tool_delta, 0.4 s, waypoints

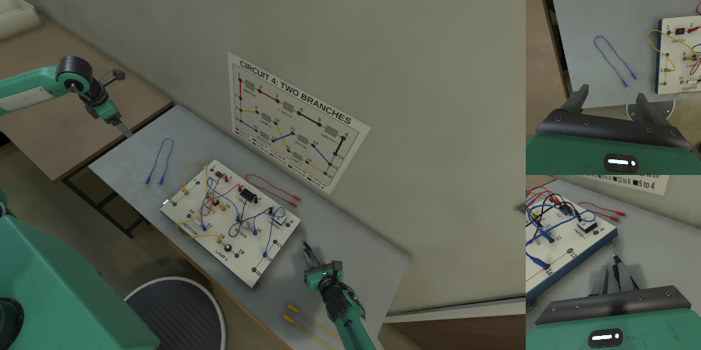R 215 860 224, -23 54 81, 96 0 28, 20. L -430 644 588, 14 98 11, 61 0 -79, 90. Base. Camera 898, 5 84 53, 100 -6 0

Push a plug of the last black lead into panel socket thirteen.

R479499513509502494500 L501500499500500500500 B500500500
